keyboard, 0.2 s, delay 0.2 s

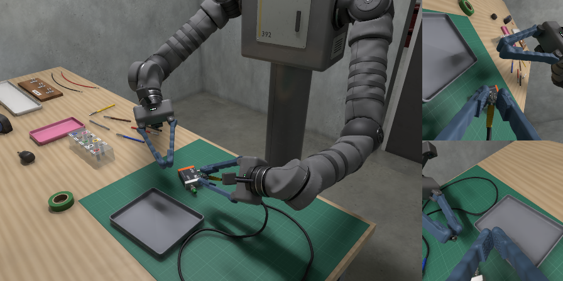R -126 472 687, 25 62 -74, -97 9 -25, 0. L -27 501 665, -72 35 60, 22 -70 68, 12. Camera 1398, -1 51 86, 100 3 0

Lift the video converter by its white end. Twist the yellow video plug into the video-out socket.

R> d11 f9 w14 i2 q1 j1 z40 L> x12
